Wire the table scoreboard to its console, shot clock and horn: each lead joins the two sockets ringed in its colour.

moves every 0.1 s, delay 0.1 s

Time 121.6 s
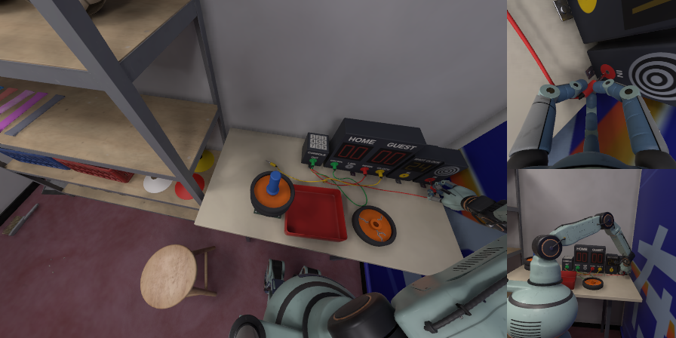C559 R694671324521571567583451527012t500484646i510506644m486508647e622566262

R501500506500499500500
R501500505
R501500505
R501500505
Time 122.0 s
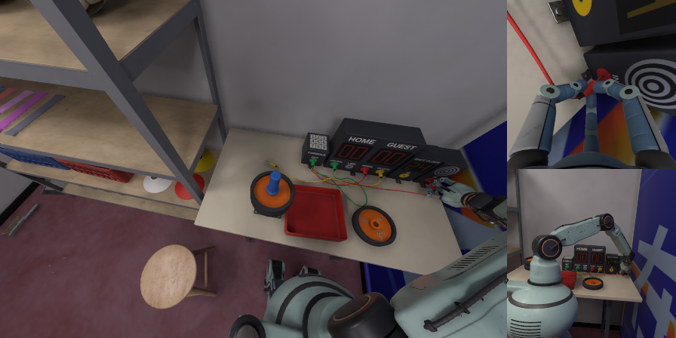C559 R695671327520572567582451529012t500484646i510506644m486508647e623567263

R501500505t500504498m503498498
R501500504
R501500504
hold
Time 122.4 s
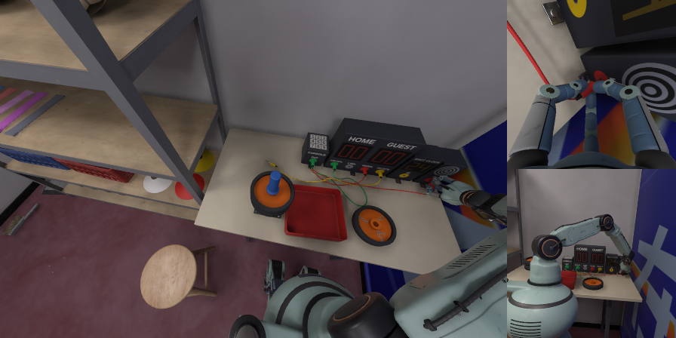C559 R695671329520572567582451528012t500485646i510506644m486507646e623568264

hold
hold
R501504500t500501500m501500500
R501508500t500499500m500499500
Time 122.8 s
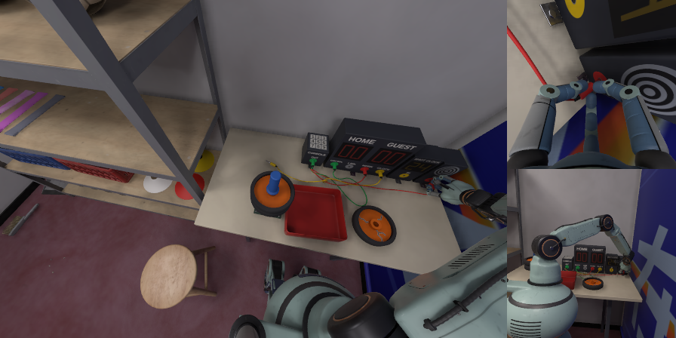C559 R695671329520572567582451529011t500485646i510506644m487507646e623569264

R501508499500501500500t500498500i502501500m498501500
R501507497t500495500i504502500m495501500
R500507495501503500500t500496500i504503500m495501500
R499507492502505500500t500497500
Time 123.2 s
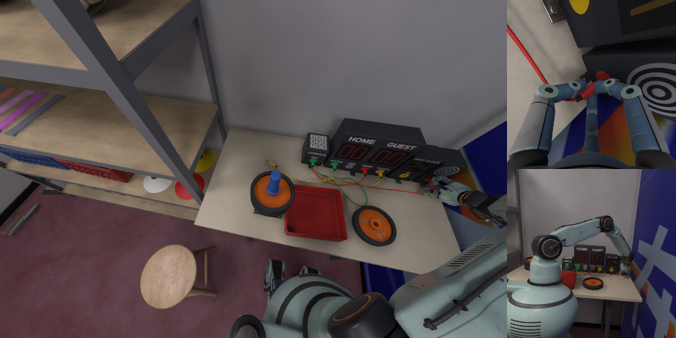C559 R696673329520572567582451528017t500483646i512507644m485509646e623570264

R499506489503505500500i500501500
R500505488502505500500
R500504490501504500500i494497498
R499502493i490495496
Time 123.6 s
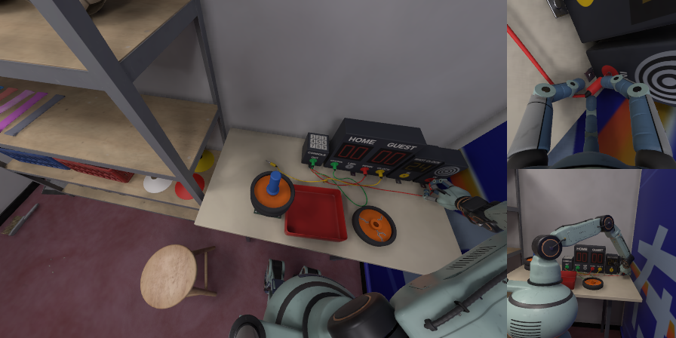C559 R696675325525569568584450520028t500480646i523512648m482510646e623569262

R499501495500501500500i486494494
Ri484492493
Ri482491492
Ri480491491
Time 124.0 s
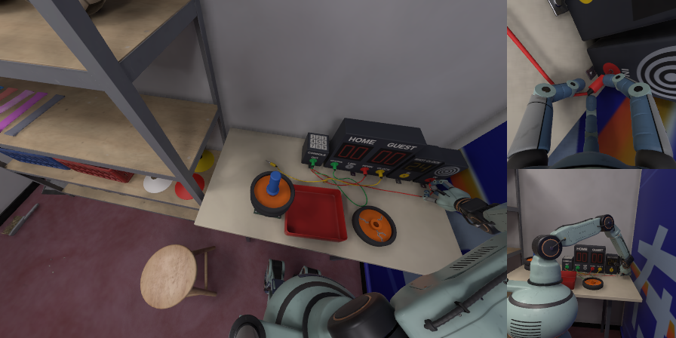C559 R696675324526568568584449518030t500480646i525513649m482510646e623568262

Rt500499500i478490490
R500501495i477489488
Rt500501501i485493493m503499500
R500501494t500502501i493497497m504498500
R500501493t500503501i495498498
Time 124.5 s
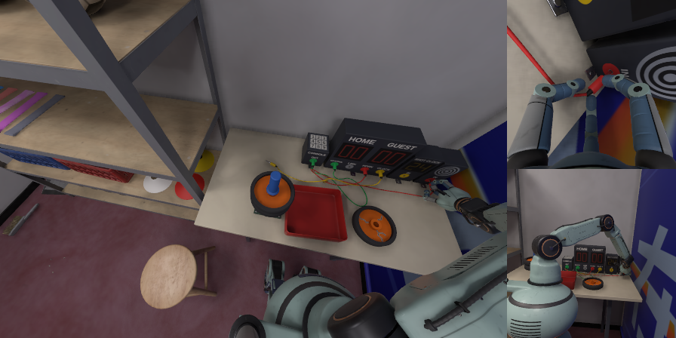C559 R696675324526568568584449518029t500481646i525513648m483510646e623568262

Rt500504500i495498498m504498500
R500500497t500505500m504498500
Rt500499500m504498500
Rt500498500m504498500
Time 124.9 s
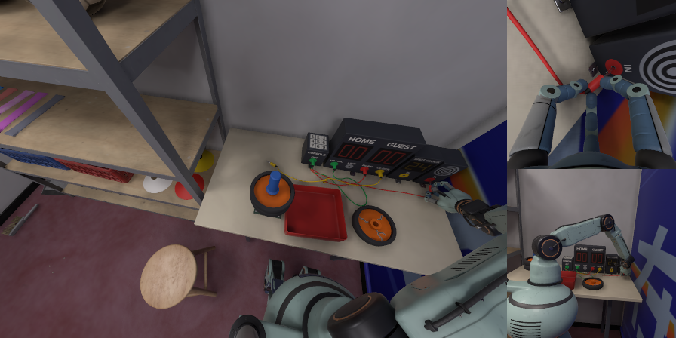C559 R696675323526569568584449518019t500485647i520512647m487507646e623568262

Rt500498500m504498500
Rm504498500
Rt500501500m501500500
Rt500505498i495497498m505497497
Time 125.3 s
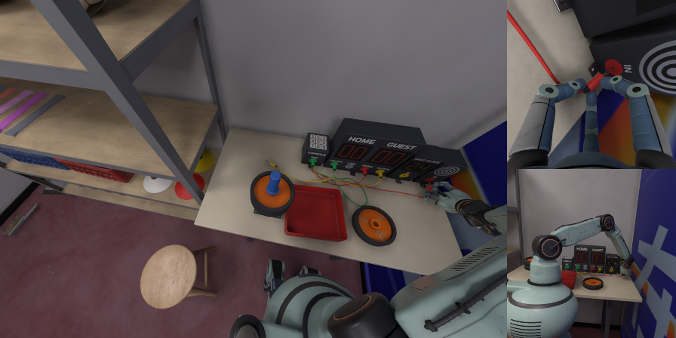C559 R696675323526569568584449518019t500482647i520512647m490505647e623568262

Rt500507497i493496497m506496496
Ri493496497m507496496
hold
hold
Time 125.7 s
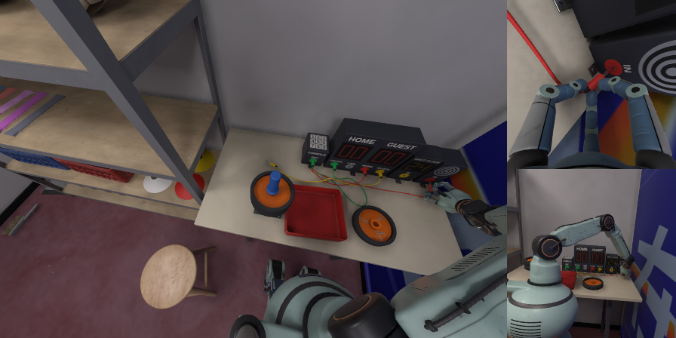C559 R696675323526568568584449518015t500483646i517510645m491505646e624568262

hold
hold
hold
R500498501
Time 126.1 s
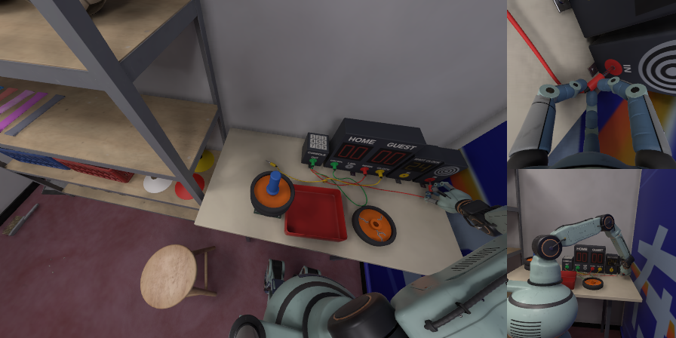C559 R696675323526568568584449518014t500483646i516509644m492505646e624568262

R501495502
R502494503
R502495503t500506498i497498499m506495496
R502496505i496498499m507494496
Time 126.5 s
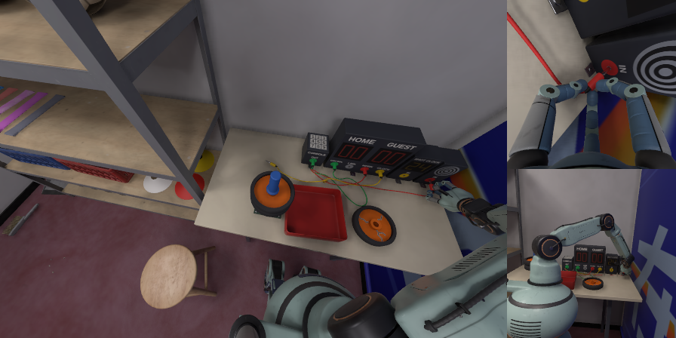C559 R696673323526568568584449518012t500484646i514508644m492506646e623567262

R501498507t500507497i496498499m508494495
R501500509t500505498i499499500m506495497
R502500510
R502500511
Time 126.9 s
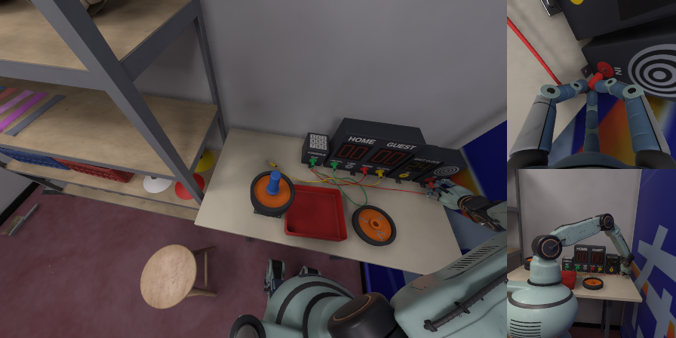C559 R697672326526569568584450518010t500485646i512507644m493505646e623567263

R502501511
R502501513i499500500m506496497
R503501515
R503501517
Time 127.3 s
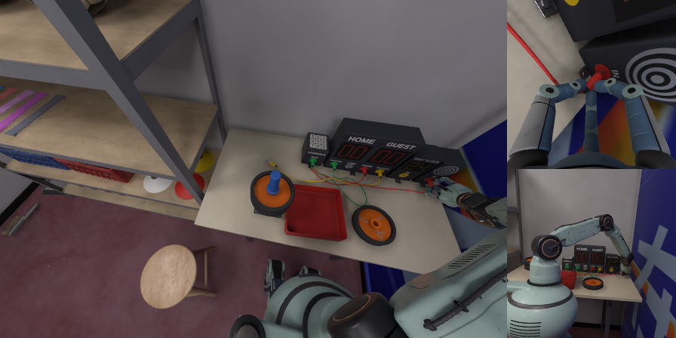C559 R697672328526569567585450519010t500483647i512506644m492504646e623568264

R503501519
hold
hold
Rt500511496i499499500m507494496
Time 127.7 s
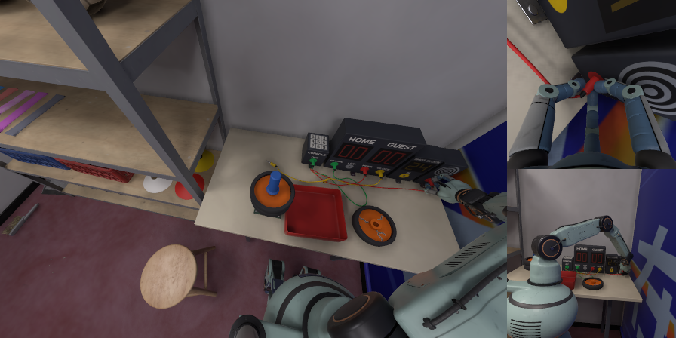C559 R698672331526569568584450519012t500481647i511506643m493506646e622570265

R501502504i497499499m508493495
Rt500509497i498499499m506494496
R501501502t500503499i499500500m502498499
R500501500t500499500i501501500m499501500
R500501499t500497499i503502500m497502500
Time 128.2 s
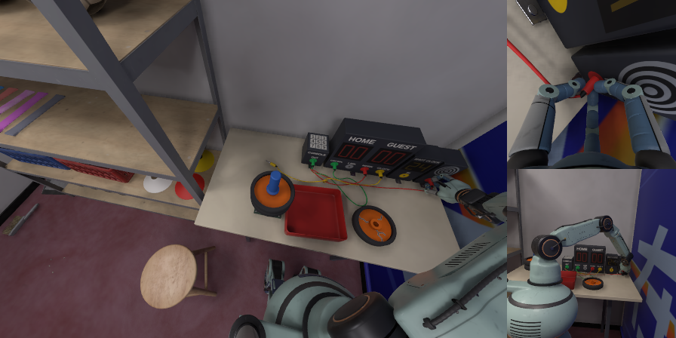C559 R698672331526569568584450518012t500481648i511506644m493507646e622570265

Rt500495499i505503500m495502500
Rt500495499i508504502m488505500
R499500499t500499499i510506503m490504500
R498500496t500501500i511507504m493502501
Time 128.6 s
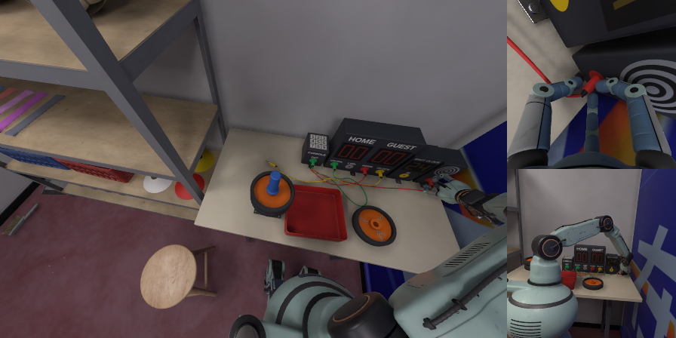C559 R698672331526569568584450518023t500475647i515508643m486510646e622570265

R498500493i511507504
R498500491t500501500i509505503
R497501490i502501501
R498500490i495497500
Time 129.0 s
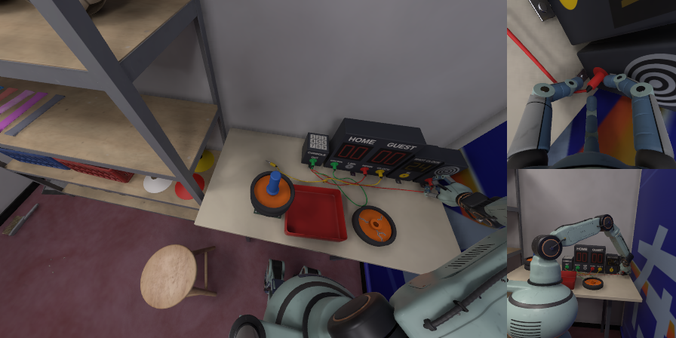C559 R697672328526568568584449518034t500478647i526515648m481511647e622568264

R497501490i493496499
R497501490
R497500490
R498500493
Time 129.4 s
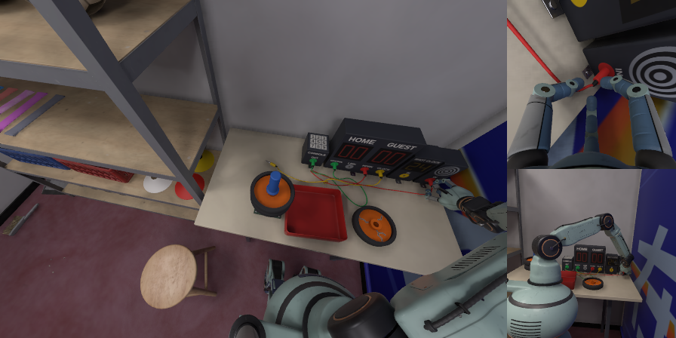C559 R696673324527568568584449518029t500478646i520512647m481511647e623567262

R500500497
Rt500499500
hold
hold
R491492498499498500500
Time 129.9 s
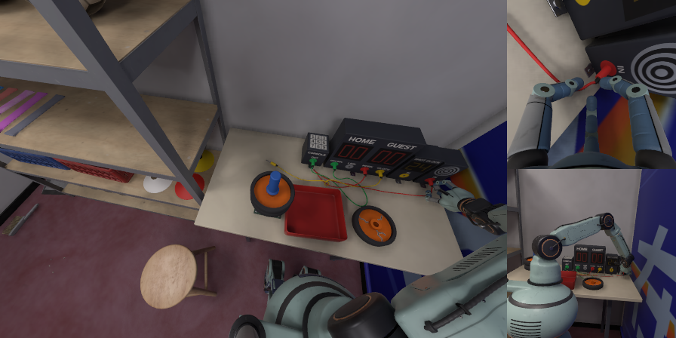C559 R695673323526568568584449518029t500478646i520512647m481511647e623566262

R481483498499496501500
R465481498498493501500
R451484500497489502500
R442486503497487503500
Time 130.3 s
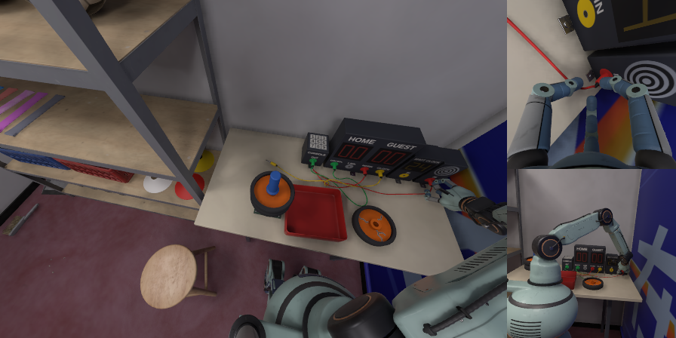C559 R687667322522570568584450524029t500477646i520512647m481511647e619558262

R438487506497487503500
R436488510497487503500
R435490513498486503500
R436492515498486504500
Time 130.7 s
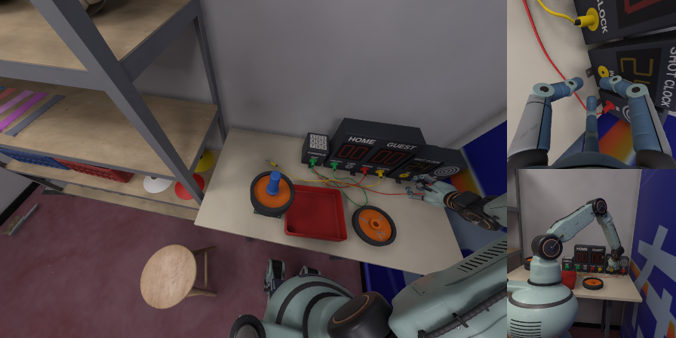C559 R661662325508573568579454540029t500477647i520511647m481511647e609545264

R437493517498487504500
R436494518498487503500
R436496517498487503500
R436499516498488504500
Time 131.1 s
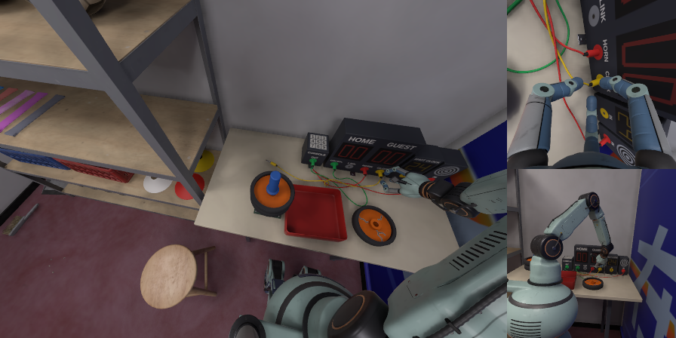C559 R633659332492575566572459556029t500477647i520511647m481511647e598538268

R438501515499489504500
R438503516499488504500
R438504516499488503500
R438504516499488503500
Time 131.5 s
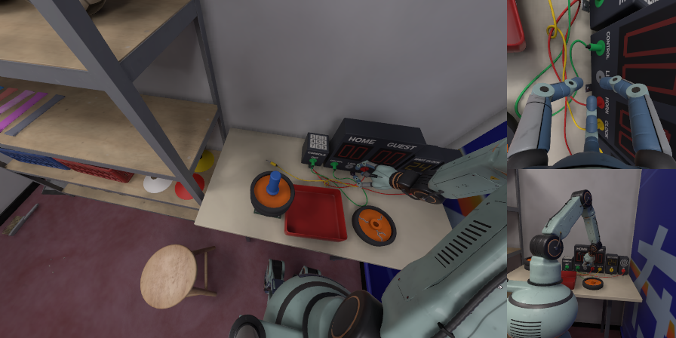C559 R605659339477576561563463568029t500477647i520511647m481511647e588535274

R438504517499488503500
R439504517499487502500
R440504518500487502500
R439504519500487502500
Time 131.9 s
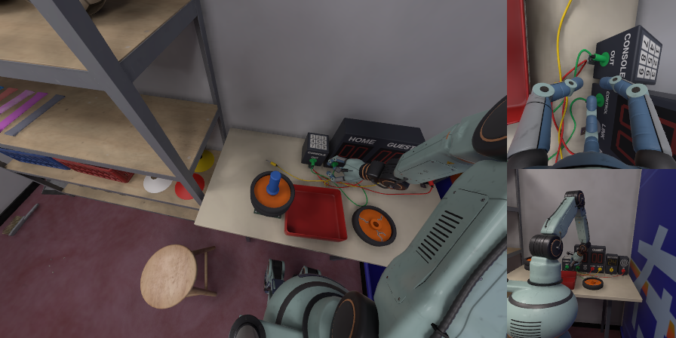C559 R578661346464576555551466579029t500477647i520511647m481511647e578535281

R439504518500488501500
R439504517501488501500
R440506516501488501500
R445512513500490501500
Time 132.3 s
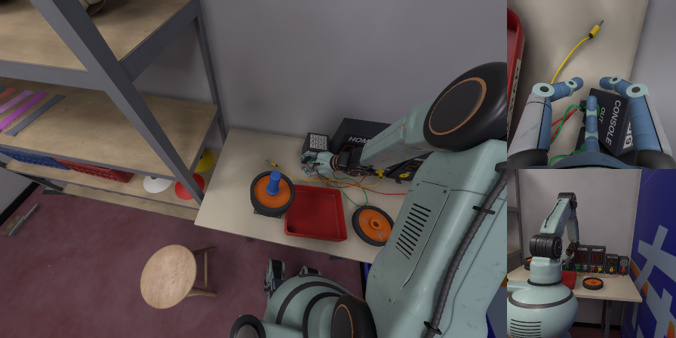C559 R551662354454575547536467587029t500477647i520512647m481511647e566538288

R452516511501492501500
R468519507501495500500
R484518505500497500500
R495512503
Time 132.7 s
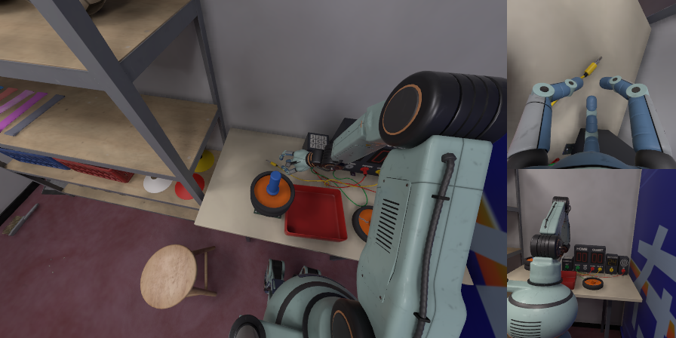C559 R530669358448575542525467591029t500477647i520511647m481511647e557544295

hold
hold
R500500499
hold
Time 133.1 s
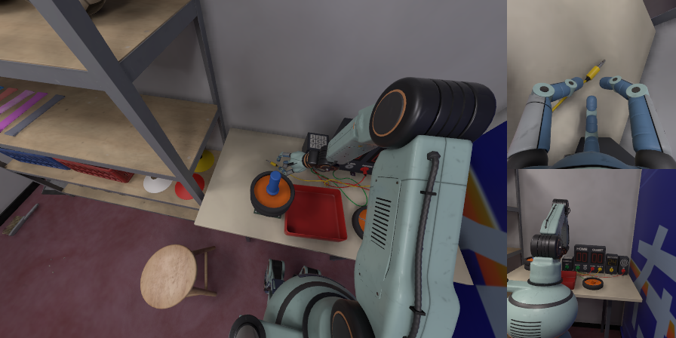C559 R529672359447575541524467591029t500477647i520511647m481511647e557546297

hold
R493505507500497500500t500501500m501499500
R485510514500494500500t500504499i495497498m505497498
R483514515500495500500t500503500i498499500m501499500
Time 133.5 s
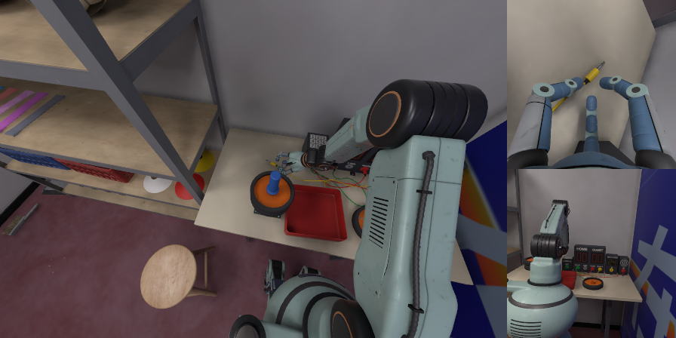C559 R526674361446575539521467592028t500478646i519511647m481511647e556548298

R486515511t500503499i495497498m505497498
R491514506t500499500i501500500m499500500
R496512503t500499501i501500501m499501501
R499509501t500499501i502501501m498501501
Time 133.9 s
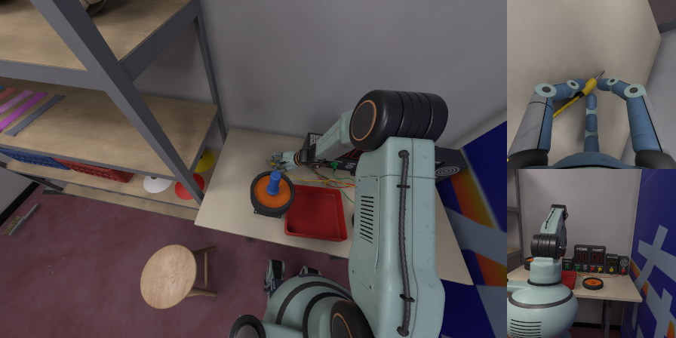C559 R521680365445575537518467593022t500480646i516509646m484509646e553555303

R500506501
R500506501
Rt500496502m498500501
Rm497500501
Rt500494503
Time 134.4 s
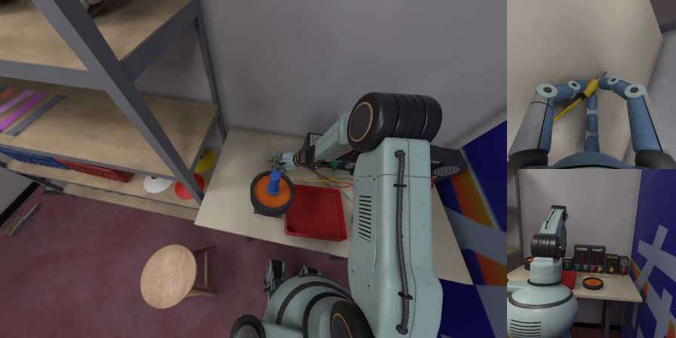C559 R521681365445574537518467593021t500483645i518510646m485511646e553556304

Rt500500502i496498500m501497501
Rt500501502m502497501
Rt500502502i496498500m502497501
Rt500498501i498499499m500498499
Rt500500499i495497497m504495497
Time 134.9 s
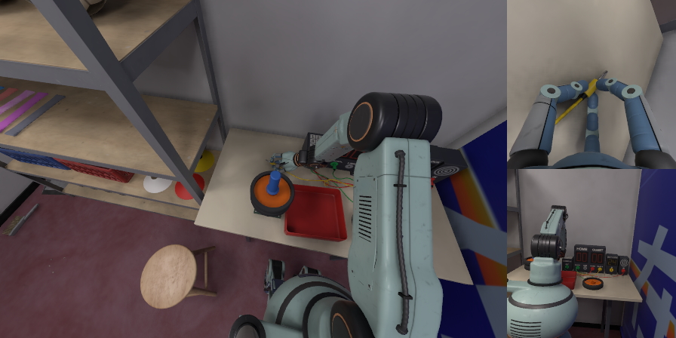C559 R521681365445574537518467593015t500487646i514508647m487510647e553556304

Rt500500499m504494496
Rt500502500i495497498m506493497
hold
hold
hold
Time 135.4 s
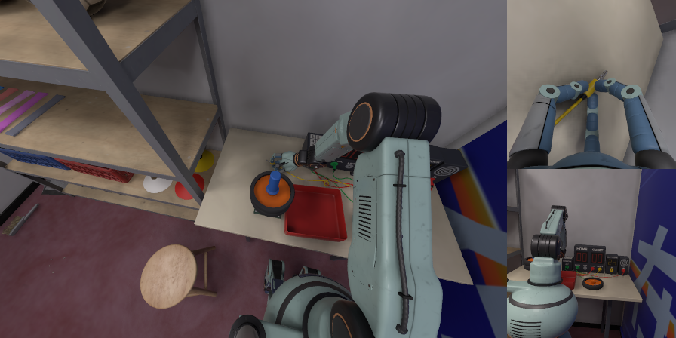C559 R521681365445574537518467593012t500487645i512507645m487509646e553556304

hold
R500503501
R500502501
R500499501
R500496501
R500493501t500504498i499500499m504494497
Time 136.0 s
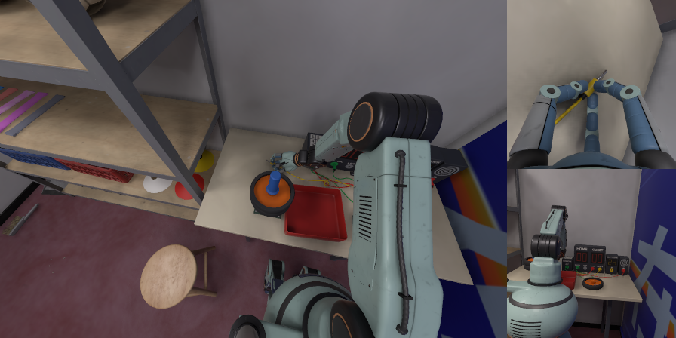C559 R521680365445575537518467593011t500485646i510505644m488509646e553556303

R500490500t500503499m501496499
R500489500t500502499i502501501m500496499
R501489499m501496499
R504488498500501500500
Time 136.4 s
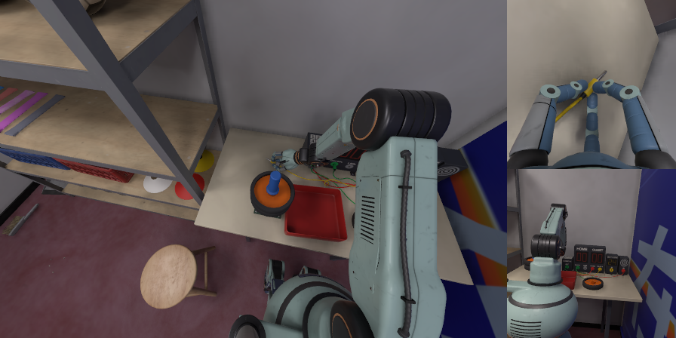C559 R521677366445575538518467593012t500485646i509506644m487509646e553553302

R508488497500502501500
R516487494500504501500
R525487491499506501500
R535487486499508501500
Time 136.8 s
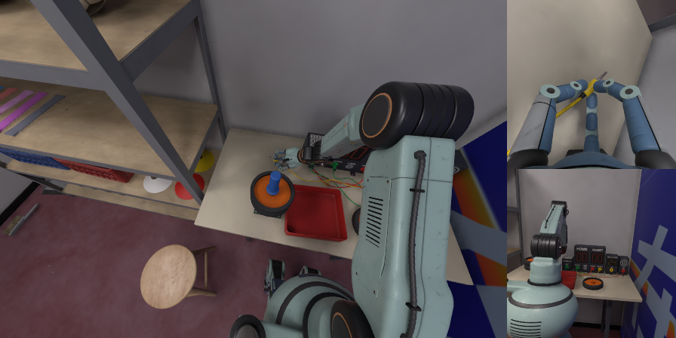C559 R525671364446574539521467592013t500485646i510506645m487508646e555548299

R542488482499509502500
R546487480500511502500
R548488478500512501500
R548488478500512501500
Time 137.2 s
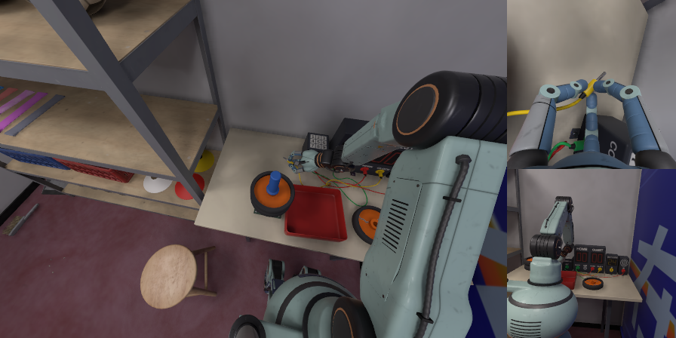C559 R543666357450573546535468588013t500485646i510506645m486508647e564541292

R550489479500512501500
R550490481500512500500
R551490482500512500500
R551492483500512499500
